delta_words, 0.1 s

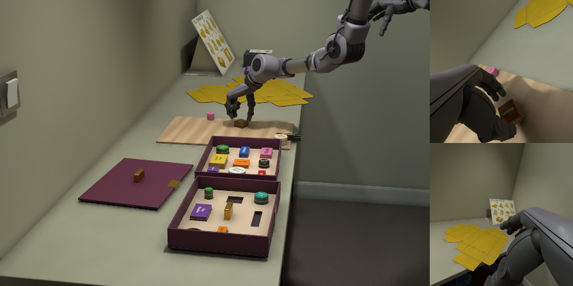R 580 342 2276, -56 82 7, -42 -36 83, 96, tips 15 -12 123, 26 105 124, 5 106 125, -16 106 122, -40 102 103. L 92 629 2069, 0 100 0, 78 0 -63, 50, tips 15 -14 124, 23 -80 126, 5 -80 126, -11 -40 66, -27 -38 60. Base. Camera 676, 0 33 94, 100 0 0

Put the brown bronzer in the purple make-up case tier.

L down 11 tipaway 0 close 5t500495500i499503500m500504500r500500499l500500499 B500500500
